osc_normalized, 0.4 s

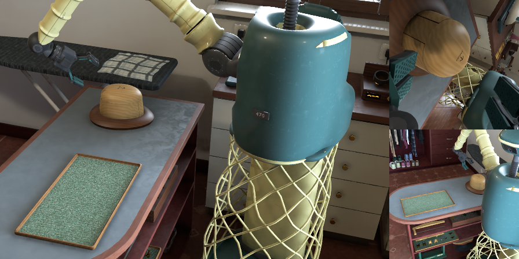R 174 -781 1013, -57 57 -59, -43 41 80, 100. Base. Camera 1674 598 1917, -75 -43 -50, -53 85 5

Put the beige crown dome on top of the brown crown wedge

[0.000, -0.005, -0.004, 0.000, 0.000, 0.000, -0.78, 0.000, 0.000, 0.000]
